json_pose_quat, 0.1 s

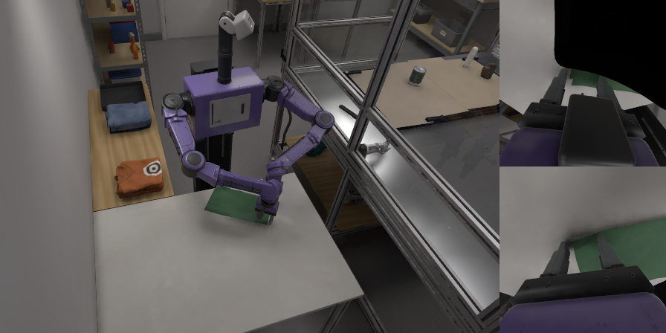R 521 21 20, -3 -4 -100, -61 -79 5, 53. L 422 95 20, -3 -3 -100, -62 -78 4, 59. Base. Camera 1357 -528 1329, -63 34 -70, 41 91 7
{"right": {"position": [0.521, 0.021, 0.020], "rotation": [0.024, 0.946, -0.324, -0.007], "gripper": 0.053}, "left": {"position": [0.422, 0.095, 0.020], "rotation": [0.017, 0.945, -0.328, -0.009], "gripper": 0.059}, "base": [0.000, 0.000, 0.000]}

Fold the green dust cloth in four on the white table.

{"right": {"position": [0.521, 0.021, 0.011], "rotation": [0.018, 0.946, -0.324, -0.005]}, "left": {"position": [0.424, 0.095, 0.011], "rotation": [0.017, 0.945, -0.328, -0.008]}}
